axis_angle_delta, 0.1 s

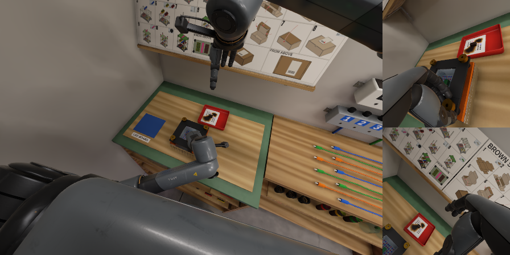R 503 48 454, 0 0 -100, 100 0 0, 96, tips 17 -13 122, 29 106 123, 6 107 125, -18 107 121. L 415 79 104, 0 -1 -100, -82 -58 1, 23, tips 17 -24 124, 25 -65 124, 6 -64 124, -13 -40 67. Base. Head 16 56. Camera 118 20 712, 54 15 -83, 28 -96 0

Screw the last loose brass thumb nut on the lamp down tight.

right position: 0.0 0.0 0.0
left position: 0.0 0.0 0.0; rotation: 0.02 -0.06 -1.00 8.0; gripper: 0.5; thumb: 0.1 -1.5 -0.3; index: 0.0 0.4 -0.1; middle: 0.0 0.4 -0.2; ring: 0.0 0.0 -0.3
base: 0.0 0.0 0.0
head: 0.1 0.0
